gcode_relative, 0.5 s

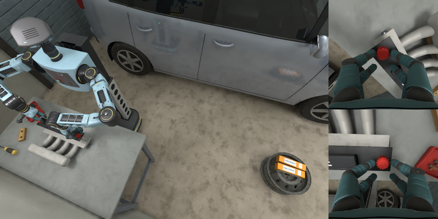R 359 -172 973, 0 0 -100, 2 -100 0, 30, tips 19 -23 131, 19 23 131, -19 23 131, -19 -23 131. L 373 145 973, 1 0 -100, 81 -58 0, 30, tips 19 23 131, 19 -23 132, -19 -23 131, -19 23 131. Base. Camera 501 870 1950, -42 -21 -88, -33 94 -6

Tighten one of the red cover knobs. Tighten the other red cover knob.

T1 G91 G1 X13.6 Y-13.8 Z-0.1 A0.1 B0.1 C62.4 S29.8
T2 G91 G1 X18.3 Y2.6 Z0.3 A-0.3 B0.1 C63.2 S29.1
